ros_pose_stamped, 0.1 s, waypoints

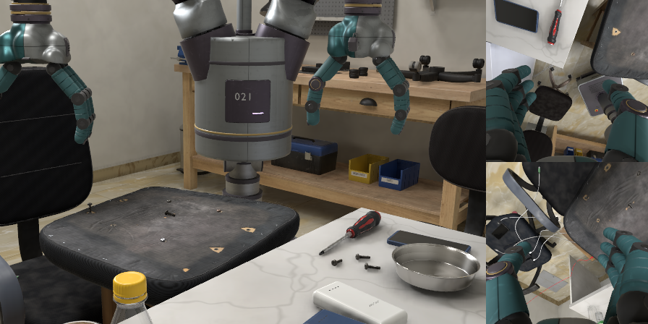R 748 -524 203, 0 0 -100, 0 100 0, 170, tips 0 -103 232, 37 95 234, 0 95 234, -37 95 234. L 745 201 229, 0 0 -100, -41 -91 0, 170, tips 0 103 233, 37 -95 235, 0 -95 235, -37 -95 235. Camera 2074 -178 461, -97 8 -25, 8 100 1
right_pose: {position: {x: 0.7485, y: -0.5238, z: 0.2032}, orientation: {x: 0.000, y: -1.000, z: -0.001, w: 0.001}}
right_gripper: {position: 0.1702}
right_thumb: {thumb_x: 0.0000, thumb_y: -0.1031, thumb_z: 0.2320}
right_index: {index_x: 0.0368, index_y: 0.0954, index_z: 0.2343}
right_middle: {middle_x: 0.0000, middle_y: 0.0954, middle_z: 0.2343}
right_ring: {ring_x: -0.0368, ring_y: 0.0954, ring_z: 0.2343}
left_pose: {position: {x: 0.7449, y: 0.2014, z: 0.2289}, orientation: {x: -0.977, y: 0.212, z: 0.001, w: 0.002}}
left_gripper: {position: 0.1698}
left_thumb: {thumb_x: 0.0000, thumb_y: 0.1028, thumb_z: 0.2325}
left_index: {index_x: 0.0368, index_y: -0.0952, index_z: 0.2348}
left_middle: {middle_x: 0.0000, middle_y: -0.0952, middle_z: 0.2348}
left_ring: {ring_x: -0.0368, ring_y: -0.0952, ring_z: 0.2348}

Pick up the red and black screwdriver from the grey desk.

right_pose: {position: {x: 0.7485, y: -0.5236, z: 0.2030}, orientation: {x: 0.000, y: -1.000, z: 0.000, w: 0.001}}
right_gripper: {position: 0.1471}
right_thumb: {thumb_x: 0.0000, thumb_y: -0.0934, thumb_z: 0.2323}
right_index: {index_x: 0.0369, index_y: 0.0803, index_z: 0.2346}
right_middle: {middle_x: 0.0000, middle_y: 0.0803, middle_z: 0.2346}
right_ring: {ring_x: -0.0369, ring_y: 0.0803, ring_z: 0.2346}
left_pose: {position: {x: 0.7678, y: 0.1969, z: 0.2181}, orientation: {x: -0.904, y: 0.427, z: 0.002, w: 0.001}}
left_gripper: {position: 0.1484}
left_thumb: {thumb_x: 0.0000, thumb_y: 0.0932, thumb_z: 0.2325}
left_index: {index_x: 0.0369, index_y: -0.0811, index_z: 0.2348}
left_middle: {middle_x: 0.0000, middle_y: -0.0810, middle_z: 0.2348}
left_ring: {ring_x: -0.0369, ring_y: -0.0810, ring_z: 0.2348}
